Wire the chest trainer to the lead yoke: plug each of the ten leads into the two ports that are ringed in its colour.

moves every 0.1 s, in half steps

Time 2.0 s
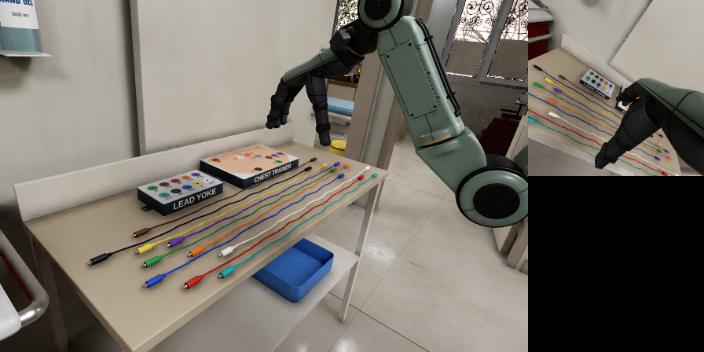C523 R520541407500600500428500570115t519487648i527625649m505626650r484626645e596548365

hold
Rm500498500
Ri497500500m500477498r500488501
Ri495500500m501448482r500451492
Ri493500499m502437455r502430465
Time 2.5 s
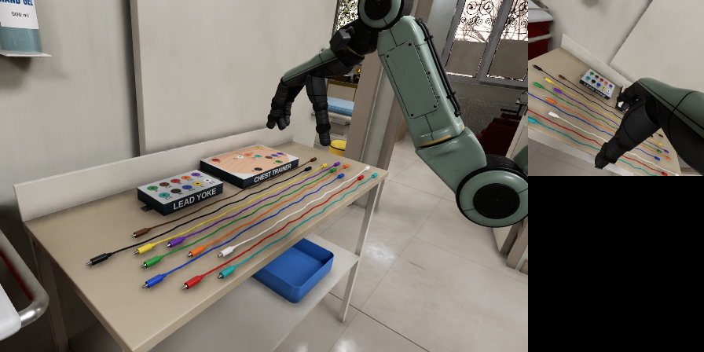C523 R520541408500600500428500570105t519487648i524625649m505597645r484605646e596548365

Rm502455450r503442438
Rm502482466r503474446
hold
Rm500499493
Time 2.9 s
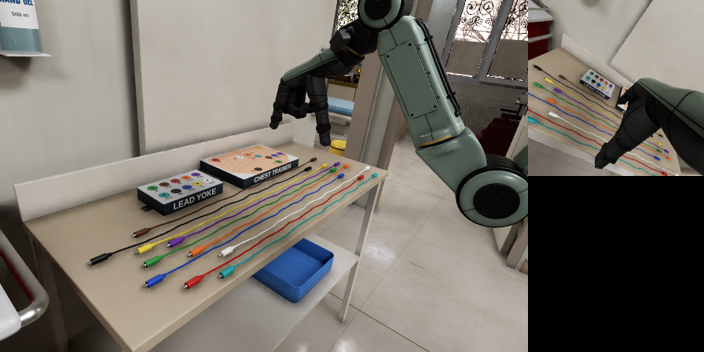C523 R520541407500600500428500570081t520487647i520621650m508553595r486548582e596548365

Ri500501500m500499494
R501502494500496500500t500503501i500497500
R501506486500488498500t500507501i500493500
R500512475503478497500t500510501i500491500
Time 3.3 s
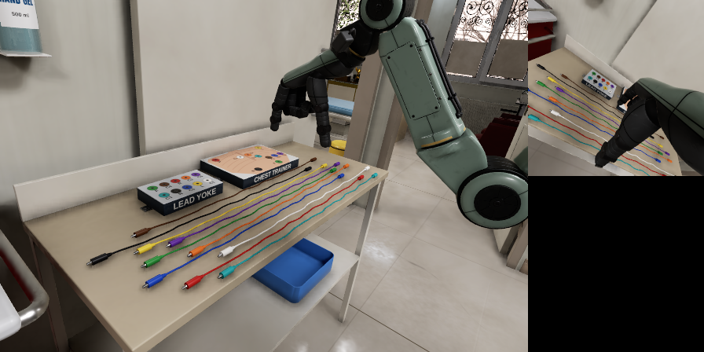C523 R520542407500600500426500568078t520489648i520618650m508552590r486548580e597548365

R500516463503468495500t500511500i500491500
R503520451506458493500t500510500i500490500
R505526442506450493500t500510500i500490500
R508526436507444495500t500510500i500490500
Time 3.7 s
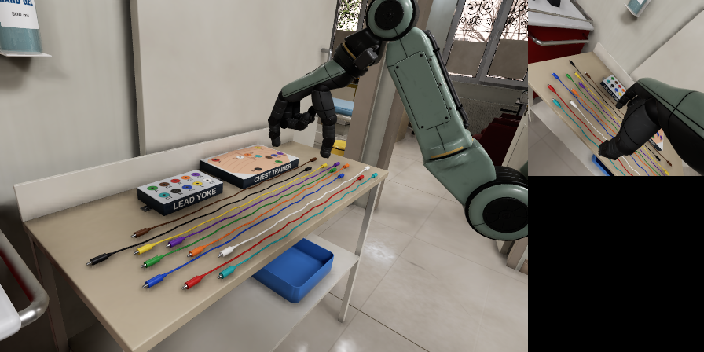C523 R521546398504600505411502545057t520503649i520605650m508552589r486548580e600552361

R508524436509442496500t500511500i500490500
R510522439509444498500t500511500i500489500
R512520439508444500500t500510500i500489500
R514518438508444502500t500510500i500489500
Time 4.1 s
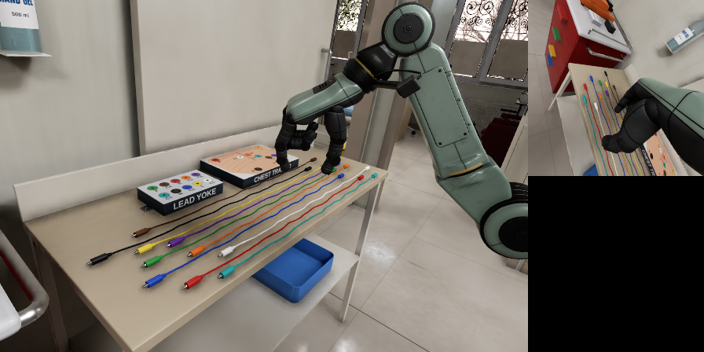C523 R523551384503599514400502503037t520516649i520592650m508552589r486548580e605557357

R514516438509444504500t500510500i501489500
R513516443509448504500t500510500i500493500
R513512452507456504500t500510500i500495500
R510508463505466503500t500500499
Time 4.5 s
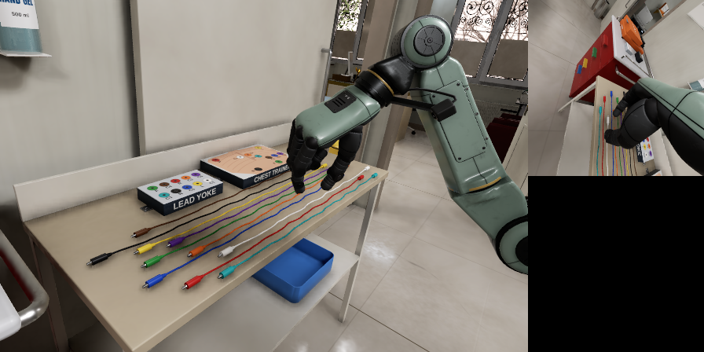C523 R526555370491597522409501459017t520530649i520580650m508552589r486548580e610561354

R508504475503476505500t500503499i501492499m500500499r500501498
R505504487502486502500t500501500i500498500m500501500r500500499
Rt500503500
Rt500503500
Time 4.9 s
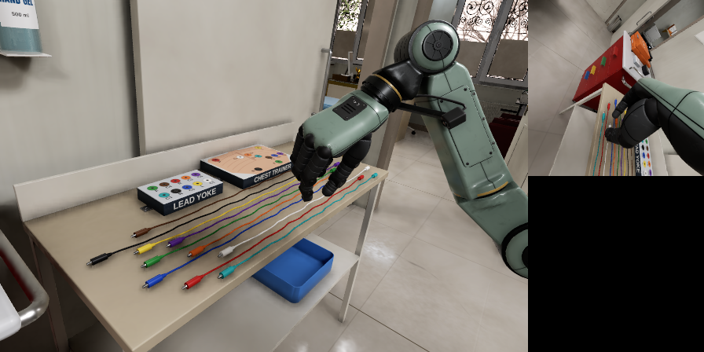C523 R527555367487596523414500449014t520531648i521576650m508552589r486548579e611562353

Rt500501500i500498500
Rt500499500i500500499
Rt500502500i500501500 B500500496
B500500484
